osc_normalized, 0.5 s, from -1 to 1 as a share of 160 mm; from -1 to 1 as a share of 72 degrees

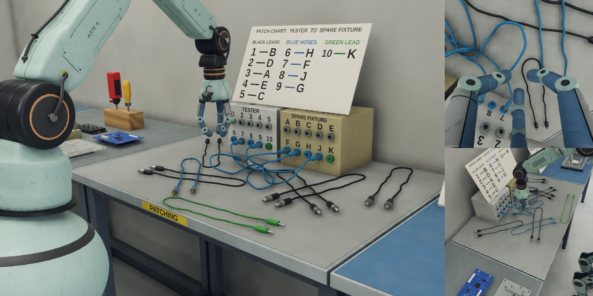R 536 105 113, 1 1 -100, -3 100 1, 26, tips 0 -21 147, 18 11 147, -18 10 147. Base. Camera -370 -846 415, 67 69 -26, 71 -70 -4

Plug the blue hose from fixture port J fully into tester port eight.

[0.002, -0.011, -0.272, 0.000, 0.000, 0.000, 0.69, 0.000, 0.004, 0.000, -0.002, -0.003, 0.001, 0.001, -0.003, 0.000, 0.000, 0.000, 0.000]
